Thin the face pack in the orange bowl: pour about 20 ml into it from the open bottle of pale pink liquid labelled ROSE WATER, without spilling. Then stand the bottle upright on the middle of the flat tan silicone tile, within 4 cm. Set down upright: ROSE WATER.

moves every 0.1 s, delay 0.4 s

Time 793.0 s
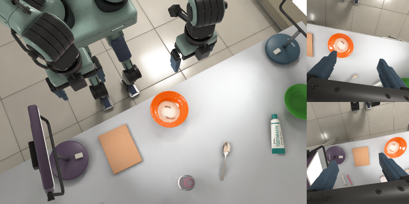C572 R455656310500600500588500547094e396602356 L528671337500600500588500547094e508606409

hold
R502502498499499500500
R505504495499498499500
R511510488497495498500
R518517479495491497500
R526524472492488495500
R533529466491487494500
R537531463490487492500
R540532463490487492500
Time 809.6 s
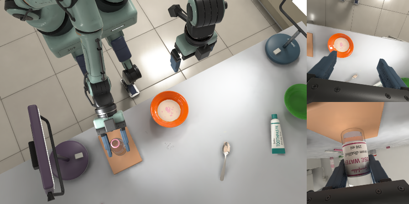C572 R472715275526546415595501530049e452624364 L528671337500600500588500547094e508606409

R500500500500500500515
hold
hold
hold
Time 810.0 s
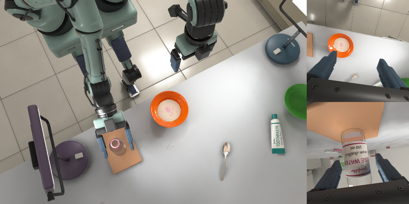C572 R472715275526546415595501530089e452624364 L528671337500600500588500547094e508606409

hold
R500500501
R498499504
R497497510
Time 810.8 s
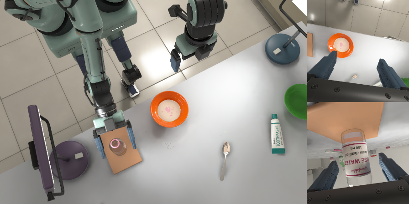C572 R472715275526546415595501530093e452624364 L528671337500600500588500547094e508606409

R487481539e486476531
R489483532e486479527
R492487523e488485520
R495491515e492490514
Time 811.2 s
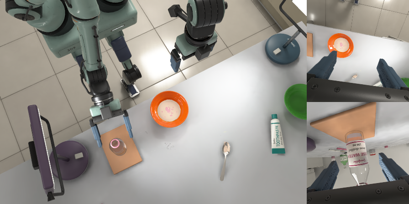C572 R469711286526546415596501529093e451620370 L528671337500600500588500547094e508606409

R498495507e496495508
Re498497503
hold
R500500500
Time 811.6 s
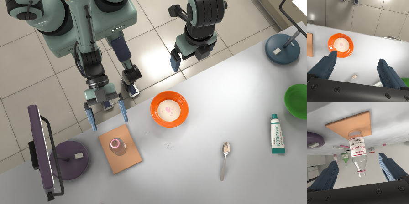C572 R466706296526546415596500529093e446612380 L528671337500600500588500547094e508606409

hold
hold
hold
hold
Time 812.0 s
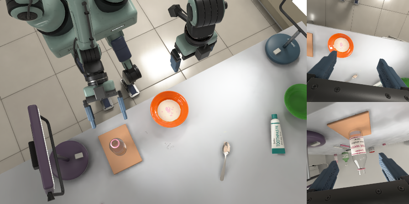C572 R465705298526546415596500529093e445611381 L528671337500600500588500547094e508606409

hold
hold
hold
hold
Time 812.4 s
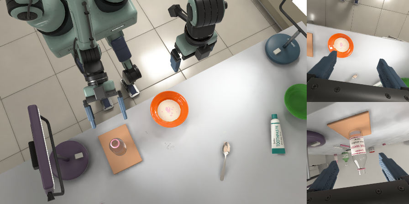C572 R465705298526546415596500529093e445611381 L528671337500600500588500547094e508606409

hold
hold
hold
hold
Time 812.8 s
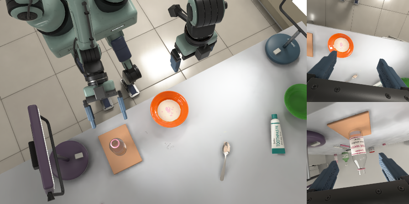C572 R465705298526546415596500529093e445611381 L528671337500600500588500547094e508606409

hold
hold
hold
hold
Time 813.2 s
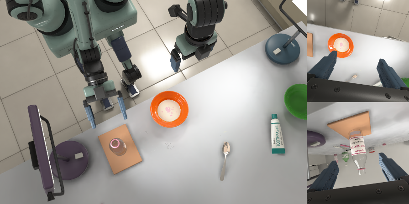C572 R465705298526546415596500529093e445611381 L528671337500600500588500547094e508606409

hold
hold
hold
hold
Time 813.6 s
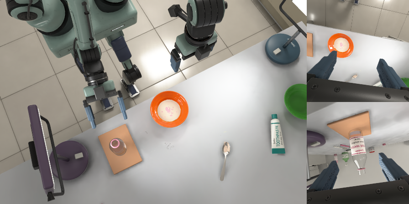C572 R465705298526546415596500529093e445611381 L528671337500600500588500547094e508606409

done
